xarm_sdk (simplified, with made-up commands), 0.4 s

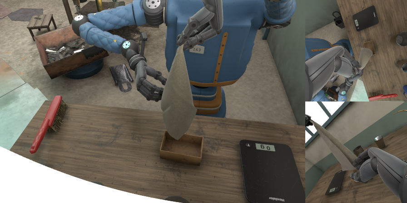R 500 -153 983, 26 91 -31, 96 -28 0, 19, tips 17 29 124, 25 65 124, 6 64 124, -14 65 121. L 561 -98 1193, 21 -70 -68, 29 -63 73, 0, tips 16 -40 124, 24 -52 125, 6 -46 124, -13 -48 121. Camera 1049 -83 1478, -69 -14 -71, -17 99 -4
right.set_servo_cartesian([500.4, -152.9, 982.8, 179.1, -72.1, 74.8])
right.set_gripper_position(166)
right.move_thumb(16.8, 29.1, 124.0)
right.move_index(25.1, 64.7, 124.2)
right.move_middle(5.6, 64.2, 124.3)
right.move_ring(-14.2, 64.6, 120.9)
left.set_servo_cartesian([561.2, -97.6, 1193.1, 133.3, 4.0, 20.4])
left.set_gripper_position(0)
left.move_thumb(16.0, -39.8, 123.6)
left.move_index(23.9, -51.7, 125.3)
left.move_middle(5.6, -46.2, 124.2)
left.move_ring(-12.6, -47.6, 121.3)

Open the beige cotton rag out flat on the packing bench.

right.set_servo_cartesian([500.7, -153.1, 983.1, 179.1, -72.1, 74.8])
right.move_thumb(16.7, 29.2, 124.0)
right.move_index(24.9, 64.7, 123.9)
right.move_middle(5.6, 63.8, 124.3)
right.move_ring(-14.1, 64.1, 121.0)
left.move_thumb(19.0, -60.9, 114.6)
left.move_index(22.9, -37.2, 119.4)
left.move_middle(5.6, -41.4, 121.6)
left.move_ring(-12.1, -47.6, 121.3)
